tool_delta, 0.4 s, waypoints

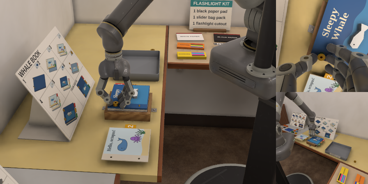R -90 725 1138, 0 100 0, 98 0 20, 20, tips 0 -23 176, 30 20 178, 0 20 178, -30 19 178. Base. Camera 804, -1 52 85, 100 1 0

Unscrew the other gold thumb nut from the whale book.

R500500500500500528496t500503499i500498500m500500500r500500499 B500500500
